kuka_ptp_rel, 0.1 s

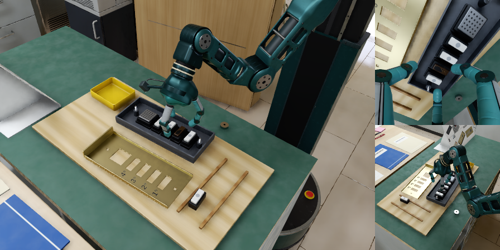R joints 28 27 108 20 -99 157, 501 -180 942, 0 0 -100, -100 -9 0, 68, tips 0 -51 153, 33 19 153, -32 19 152. Torso joints 666. Base. Camera 1028 234 1591, -58 -42 -70, -62 78 4

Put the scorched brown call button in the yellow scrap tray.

GRIP(47.1)
SET_thumb({thumb_x 0.0, thumb_y 4.1, thumb_z -0.1})
SET_index({index_x -3.1, index_y -1.8, index_z 0.0})
SET_middle({middle_x 3.1, middle_y -1.8, middle_z 0.0})
